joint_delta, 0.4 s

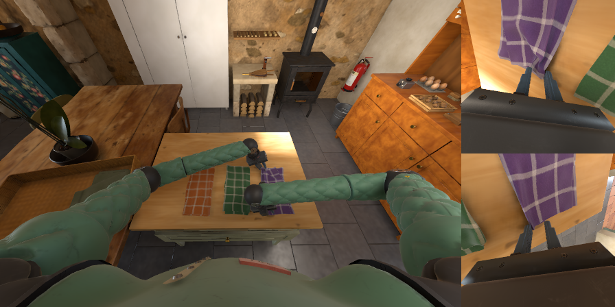R joints 50 43 -100 125 43 -106 90, 420 -194 815, 0 -45 -89, 0 -89 45, 26. L joints 46 15 -75 87 59 -64 -116, 690 -195 814, 0 -45 -89, 0 89 -45, 26. Torso joints 854. Base. Head 0 50. Camera 141 -3 1608, 64 0 -77, 0 -100 0

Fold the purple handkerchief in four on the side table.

R535486484517535489527500 L509517507530509483509500 T501 B500500500
